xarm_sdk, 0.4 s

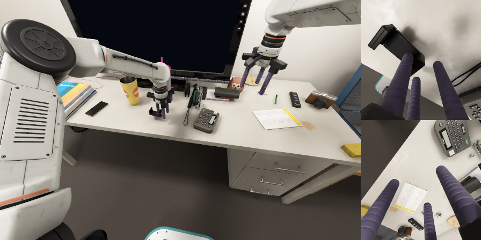R 683 -198 285, 0 0 -100, 0 100 0, 76. L 690 208 56, 0 0 -100, 79 -62 0, 43. Camera 136 14 600, 69 12 -72, 17 -99 0
right.set_servo_cartesian([682.5, -198.0, 284.9, -179.9, -0.2, 180.0])
right.set_gripper_position(555)
left.set_servo_cartesian([690.4, 208.4, 56.1, -179.8, -0.1, 52.0])
left.set_gripper_position(313)

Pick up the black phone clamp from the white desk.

right.set_servo_cartesian([683.0, -197.8, 284.5, -179.9, -0.2, 180.0])
right.set_gripper_position(480)
left.set_servo_cartesian([690.6, 202.0, 72.3, -179.8, 0.0, 35.4])
left.set_gripper_position(241)
